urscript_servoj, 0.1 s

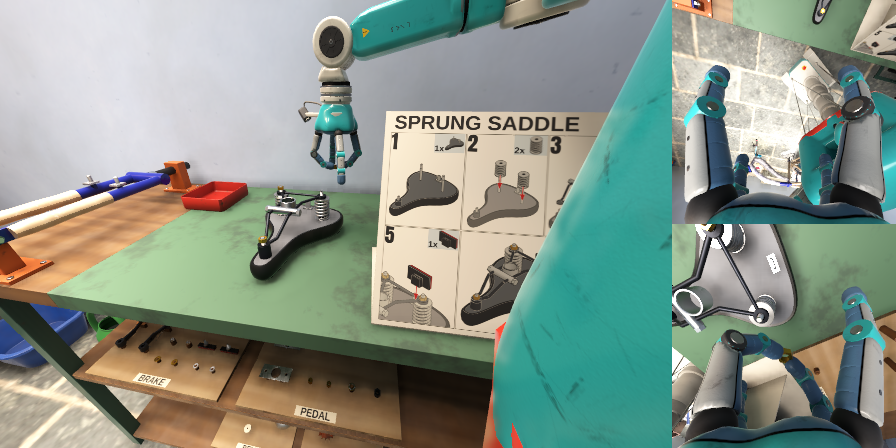R joints 71 81 -77 96 -84 78 -20, 459 -435 147, 0 0 -100, -66 -75 0, 8, tips 0 -10 110, 76 0 122, 0 11 110, -76 0 121. L joints 134 21 -82 43 -51 113 -32, 420 -9 525, 0 0 -100, 0 -100 0, 126, tips 0 73 123, 73 0 123, 0 -73 123, -73 0 123. Torso joints 516. Base. Head -49 29. Camera 137 -68 277, 58 -66 -48, -75 -66 0
servoj([1.2381, 1.4131, -1.3394, 1.6696, -1.4633, 1.3601, -0.3404]) # right
rq_move(238) # right
set_thumb([0.000, -0.010, 0.110]) # right
set_index([0.076, 0.000, 0.122]) # right
set_middle([0.000, 0.011, 0.110]) # right
set_ring([-0.076, 0.000, 0.121]) # right
servoj([2.3382, 0.3608, -1.4346, 0.7516, -0.8968, 1.9651, -0.5632]) # left
rq_move(0) # left
set_thumb([0.000, 0.073, 0.123]) # left
set_index([0.073, 0.000, 0.123]) # left
set_middle([0.000, -0.073, 0.123]) # left
set_ring([-0.073, 0.000, 0.123]) # left
set_torso([0.516])
set_base([0.000, 0.000, 0.0000])
set_head([-0.8495, 0.4982])

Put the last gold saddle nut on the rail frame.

servoj([1.2360, 1.3370, -1.3414, 1.6526, -1.4928, 1.3491, -0.3703]) # right
rq_move(255) # right
set_thumb([0.000, -0.004, 0.106]) # right
set_index([0.075, 0.000, 0.122]) # right
set_middle([0.000, 0.001, 0.102]) # right
servoj([2.3391, 0.3591, -1.4344, 0.7501, -0.8963, 1.9658, -0.5625]) # left
set_base([0.000, 0.000, -0.0004])
